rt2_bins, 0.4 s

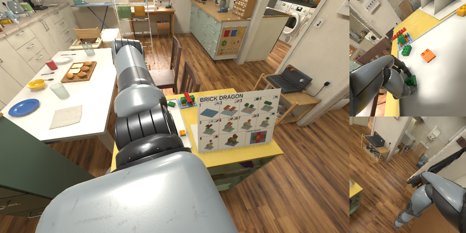R 617 -34 1320, 0 0 -100, 100 0 0, 96, tips 17 -13 122, 29 106 123, 6 107 125, -18 107 121. L 138 746 880, -2 -1 -100, -100 -6 2, 14, tips 16 -25 123, 25 -67 124, 6 -44 72, -13 -40 63. Base. Head 71 49. Camera 76 74 1512, 21 62 -75, 95 -33 0

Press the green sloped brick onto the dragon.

0 128 128 128 128 128 128 0 128 128 128 128 128 128 128 128 128 128 128 128 111 96 129 128 128 128 254 128 127 128 128 128 128 128 128 126 128 128 126 128 128 128 128 128
